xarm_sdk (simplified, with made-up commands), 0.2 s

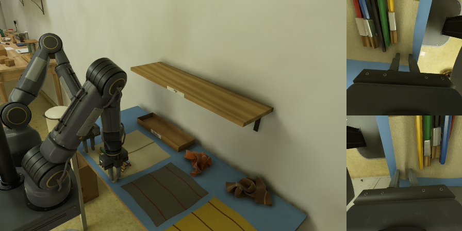R 324 -139 13, 0 0 -100, 100 0 0, 24. L 322 106 13, 0 -1 -100, -100 0 0, 24. Base. Camera -74 -911 784, 60 64 -48, 75 -66 6
right.set_servo_cartesian([323.6, -138.9, 13.3, -180.0, -0.1, 90.2])
right.set_gripper_position(182)
left.set_servo_cartesian([321.8, 105.8, 13.3, -179.8, -0.4, -90.1])
left.set_gripper_position(184)
base.move(0.0, 0.0, 0.0)

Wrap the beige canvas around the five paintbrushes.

right.set_servo_cartesian([325.3, -139.0, 10.8, -180.0, -0.1, 90.2])
right.set_gripper_position(105)
left.set_servo_cartesian([322.7, 106.8, 10.8, -179.9, -0.3, -89.6])
left.set_gripper_position(106)
